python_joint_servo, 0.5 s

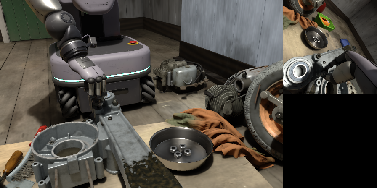R joints 115 27 25 101 34 14 -84, 536 -100 214, 0 0 -100, 90 44 0, 3, tips 14 28 104, 13 50 106, 6 37 54, -9 35 48. Torso joints 158. Camera 1096 -178 465, -87 30 -39, 34 94 -4
arm.servo_j([2.011, 0.479, 0.443, 1.760, 0.601, 0.242, -1.462])
arm.gripper.move(0.003)
arm.move_thumb(0.014, 0.028, 0.104)
arm.move_index(0.013, 0.050, 0.106)
arm.move_middle(0.006, 0.037, 0.054)
arm.move_ring(-0.009, 0.035, 0.048)
torso.move(0.158)

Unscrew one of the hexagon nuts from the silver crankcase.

arm.servo_j([1.852, 0.351, 0.398, 1.199, 0.200, -0.844, -1.955])
arm.gripper.move(0.000)
arm.move_thumb(0.013, 0.035, 0.102)
arm.move_index(0.014, 0.042, 0.103)
arm.move_middle(0.006, 0.037, 0.055)
arm.move_ring(-0.008, 0.034, 0.049)
